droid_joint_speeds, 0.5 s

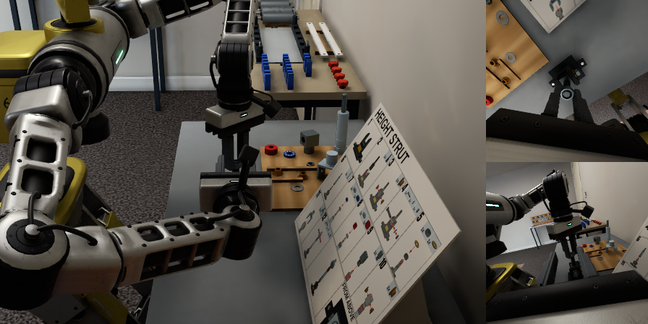R joints 12 77 -34 119 -12 54 -106, 321 -152 205, 1 100 0, 100 -1 0, 37. L joints 109 12 -108 113 -78 70 46, 323 -5 133, 0 0 -100, -77 -64 0, 23. Torso joints 334. Base. Camera 308 -1038 669, 3 89 -46, 100 -3 0

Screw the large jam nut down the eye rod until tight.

[0.00, 0.00, 0.00, 0.00, 0.00, 0.00, 0.00, 0.66, -0.13, 0.04, 0.12, 0.00, -0.10, 0.13, -2.22, 0.83, 0.001, 0.000, 0.000, 0.000]
